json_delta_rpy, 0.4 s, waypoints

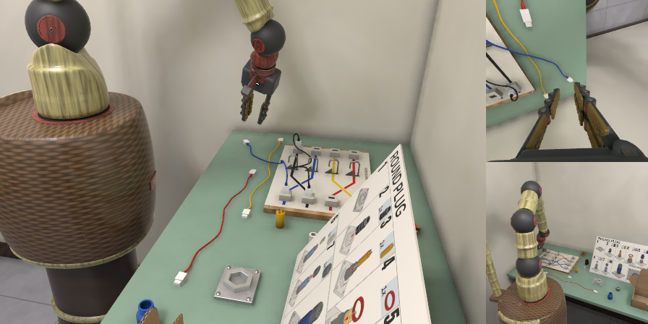R 451 232 126, -12 49 -87, -91 30 29, 32. Camera 468 -887 531, -4 89 -45, 100 4 0

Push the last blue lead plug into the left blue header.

{"arm": {"position": {"x": -7.3, "y": 35.0, "z": -29.6}, "rotation": {"roll": -0.5, "pitch": -9.4, "yaw": 25.0}}}
